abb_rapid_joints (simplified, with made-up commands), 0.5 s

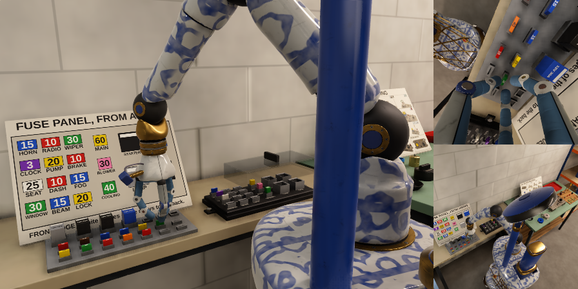R joints -52 33 -6 109 4 38 33, 356 325 46, 0 -1 -100, 98 19 0, 18, tips 0 -17 147, 15 8 147, -15 9 147. Torso joints 525. Base. Camera -384 394 376, 94 -27 -22, -29 -96 -3
MoveAbsJ [-52.3,32.7,-5.6,109.3,4.2,38.4,33.1], v10, fine, tool0;
g_MoveTo 18.3;
Set_thumb [0.0,-16.9,146.5];
Set_index [15.1,8.4,146.9];
Set_middle [-15.1,8.5,146.7];
Set_torso [524.8];
Set_base [0.0,0.0,0.0];

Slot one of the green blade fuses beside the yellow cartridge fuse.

MoveAbsJ [-52.1,33.9,-5.4,109.7,4.3,36.7,33.0], v30, fine, tool0;
g_MoveTo 0.0;
Set_thumb [0.0,-9.2,146.6];
Set_index [7.5,3.9,147.0];
Set_middle [-7.8,4.7,146.8];
Set_base [0.1,0.1,0.0];
